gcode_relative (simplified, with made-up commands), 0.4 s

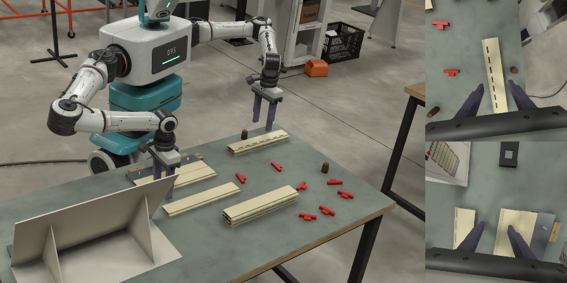R 334 -268 24, 0 1 -100, -93 38 0, 65. L 425 239 98, 0 0 -100, -92 38 0, 68. Base. Camera 1138 -1344 1006, -44 74 -50, 84 54 8

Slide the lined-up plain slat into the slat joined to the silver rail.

T1 G91 G1 X-1.6 Y-3.7 Z-0.2 A0.1 B-0.2 C0.4 S64.6
